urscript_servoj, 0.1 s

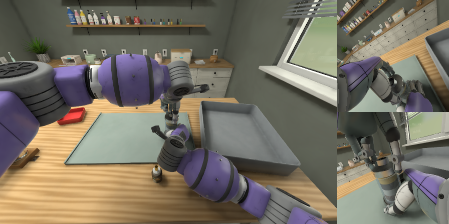R joints 68 18 -64 105 -15 -89 129, 589 -4 30, 64 40 -65, 60 -79 10, 57, tips 16 10 124, 24 77 126, 7 87 125, -10 43 56. L joints 124 15 -95 89 59 -87 92, 589 -7 124, 0 -1 -100, -96 -29 0, 62, tips 15 -8 124, 23 -85 125, 7 -85 125, -10 -41 66. Torso joints 417. Base. Head 1 35. Camera 179 1 435, 81 1 -58, 1 -100 0
servoj([1.1899, 0.3141, -1.1114, 1.8388, -0.2624, -1.5483, 2.2571]) # right
rq_move(104) # right
set_thumb([0.016, 0.010, 0.124]) # right
set_index([0.024, 0.077, 0.126]) # right
set_middle([0.007, 0.087, 0.125]) # right
set_ring([-0.010, 0.043, 0.056]) # right
servoj([2.1613, 0.2661, -1.6622, 1.5558, 1.0377, -1.5179, 1.6100]) # left
rq_move(91) # left
set_thumb([0.015, -0.008, 0.124]) # left
set_index([0.023, -0.085, 0.125]) # left
set_middle([0.007, -0.085, 0.125]) # left
set_ring([-0.010, -0.041, 0.066]) # left
set_torso([0.417])
set_base([0.000, 0.000, 0.0000])
set_head([0.0127, 0.6188])

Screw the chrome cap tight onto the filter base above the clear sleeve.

servoj([1.1885, 0.3134, -1.1161, 1.8304, -0.2667, -1.5438, 2.2581]) # right
rq_move(144) # right
set_thumb([0.014, 0.038, 0.119]) # right
set_index([0.023, 0.064, 0.123]) # right
set_middle([0.007, 0.071, 0.122]) # right
set_ring([-0.010, 0.042, 0.056]) # right
servoj([2.1543, 0.0931, -1.6669, 1.3302, 1.1029, -1.7713, 1.9436]) # left
rq_move(92) # left
set_thumb([0.015, -0.009, 0.124]) # left
set_index([0.024, -0.086, 0.125]) # left
set_head([0.0116, 0.6173])
